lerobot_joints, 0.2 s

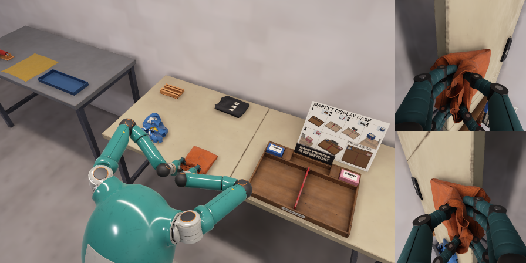R joints 99 45 -82 131 28 -98 -73, 493 -42 837, 75 4 -67, -67 1 -75, 10, tips 0 -14 145, 12 13 146, -12 13 146. L joints 116 47 -99 132 -146 90 122, 494 56 837, 74 -2 -67, 67 3 74, 11, tips 0 14 144, 12 -13 146, -12 -14 146. Torso joints 384. Base. Camera -372 -546 2176, 61 36 -71, 49 -87 -1
{"right_j1.pos": 99.0, "right_j2.pos": 45.0, "right_j3.pos": -82.1, "right_j4.pos": 131.3, "right_j5.pos": 27.7, "right_j6.pos": -98.5, "right_j7.pos": -72.8, "right_grip.pos": 8, "right_thumb_x.pos": 0.0, "right_thumb_y.pos": -13.8, "right_thumb_z.pos": 144.5, "right_index_x.pos": 11.5, "right_index_y.pos": 12.9, "right_index_z.pos": 145.8, "right_middle_x.pos": -11.5, "right_middle_y.pos": 13.0, "right_middle_z.pos": 145.9, "left_j1.pos": 115.7, "left_j2.pos": 46.9, "left_j3.pos": -99.4, "left_j4.pos": 132.3, "left_j5.pos": -145.6, "left_j6.pos": 89.5, "left_j7.pos": 121.8, "left_grip.pos": 8, "left_thumb_x.pos": 0.0, "left_thumb_y.pos": 14.3, "left_thumb_z.pos": 144.4, "left_index_x.pos": 11.5, "left_index_y.pos": -13.3, "left_index_z.pos": 145.9, "left_middle_x.pos": -11.5, "left_middle_y.pos": -13.5, "left_middle_z.pos": 145.6, "t1.pos": 384.4, "forward.pos": 0.0, "left.pos": 0.0, "turn_left.pos": 0.0}

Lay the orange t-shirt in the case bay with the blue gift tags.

{"right_j1.pos": 99.3, "right_j2.pos": 45.2, "right_j3.pos": -81.8, "right_j4.pos": 131.2, "right_j5.pos": 28.2, "right_j6.pos": -98.3, "right_j7.pos": -73.1, "right_grip.pos": 19, "right_thumb_x.pos": 0.0, "right_thumb_y.pos": -20.8, "right_thumb_z.pos": 145.5, "right_index_x.pos": 11.5, "right_index_y.pos": 20.4, "right_index_z.pos": 147.2, "right_middle_x.pos": -11.5, "right_middle_y.pos": 19.8, "right_middle_z.pos": 146.7, "left_j1.pos": 115.9, "left_j2.pos": 47.2, "left_j3.pos": -99.2, "left_j4.pos": 132.1, "left_j5.pos": -145.2, "left_j6.pos": 89.2, "left_j7.pos": 121.4, "left_grip.pos": 19, "left_thumb_x.pos": 0.0, "left_thumb_y.pos": 21.3, "left_thumb_z.pos": 145.7, "left_index_x.pos": 11.5, "left_index_y.pos": -20.1, "left_index_z.pos": 146.5, "left_middle_x.pos": -11.5, "left_middle_y.pos": -19.3, "left_middle_z.pos": 146.6, "t1.pos": 384.4, "forward.pos": 0.1, "left.pos": 0.0, "turn_left.pos": 0.0}
